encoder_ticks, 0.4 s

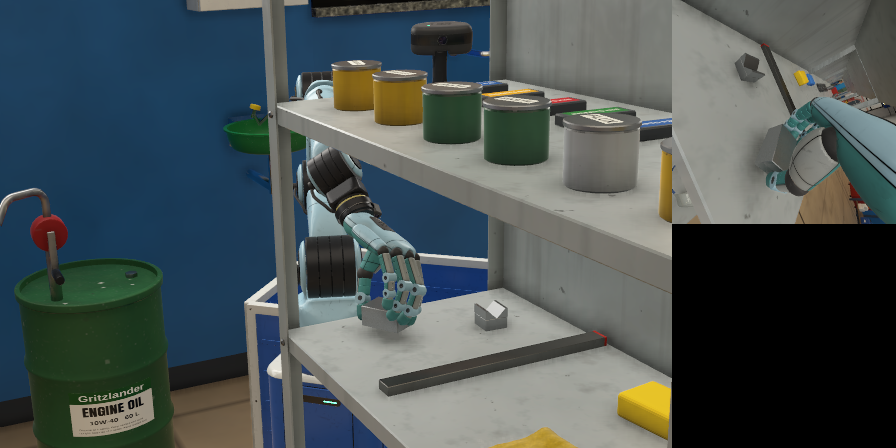R joints -24 -59 78 84 34 36 -76, 667 265 41, 38 1 -92, 28 95 12, 64, tips 16 14 148, 25 95 149, 5 97 149, -15 89 145, -33 91 130. Camera 2087 747 625, -89 -35 -28, -36 93 -3
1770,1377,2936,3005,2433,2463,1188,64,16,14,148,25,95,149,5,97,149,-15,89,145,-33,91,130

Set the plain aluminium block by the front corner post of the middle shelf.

1785,1382,2857,3098,2201,2365,1511,50,18,47,142,24,77,146,6,85,147,-15,88,145,-33,91,130
